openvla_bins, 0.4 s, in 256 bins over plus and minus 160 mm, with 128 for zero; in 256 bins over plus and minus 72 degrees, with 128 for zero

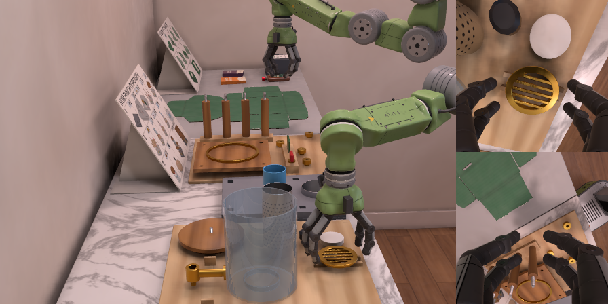R 175 -260 2085, 0 96 28, 87 14 -48, 30, tips 18 -23 147, 18 23 146, -18 23 146, -18 -23 146. L 226 200 1311, 4 94 35, 97 -12 23, 95, tips 19 55 147, 18 -56 147, -18 -54 147, -18 55 147. Base. Camera 697, -4 -94 -35

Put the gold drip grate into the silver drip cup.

128 128 128 128 128 128 62 128 128 128 128 128 128 128 128 128 128 128 128 128 133 130 128 128 128 192 128 128 128 128 128 128 128 128 128 128 128 128 128 128 128
